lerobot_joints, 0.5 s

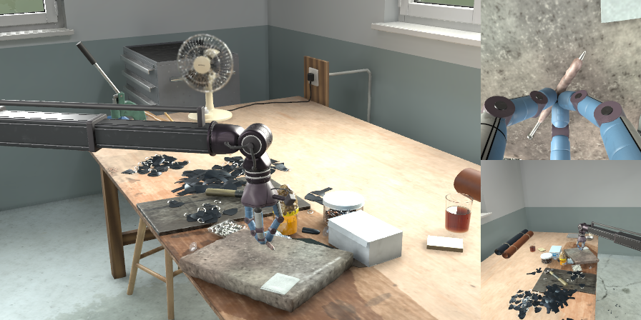R joints 40 278 275 0 -87 144, 819 -649 846, 4 -4 -100, -100 7 -4, 2, tips 0 -13 147, 5 3 147, -7 3 147. Torso joints 611. Camera 206 -1915 1520, 38 87 -32, 91 -41 -3
{"j1.pos": 40.1, "j2.pos": 278.1, "j3.pos": 274.6, "j4.pos": -0.3, "j5.pos": -86.9, "j6.pos": 144.2, "grip.pos": 1, "thumb_x.pos": 0.0, "thumb_y.pos": -13.4, "thumb_z.pos": 146.5, "index_x.pos": 4.7, "index_y.pos": 2.9, "index_z.pos": 146.9, "middle_x.pos": -7.1, "middle_y.pos": 3.4, "middle_z.pos": 146.6, "t1.pos": 611.4}

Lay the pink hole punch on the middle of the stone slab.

{"j1.pos": 40.1, "j2.pos": 277.6, "j3.pos": 274.2, "j4.pos": -0.3, "j5.pos": -86.6, "j6.pos": 144.2, "grip.pos": 0, "thumb_x.pos": 0.0, "thumb_y.pos": -8.7, "thumb_z.pos": 144.5, "index_x.pos": -2.9, "index_y.pos": -1.1, "index_z.pos": 141.5, "middle_x.pos": 0.4, "middle_y.pos": -0.2, "middle_z.pos": 142.5, "t1.pos": 594.1}
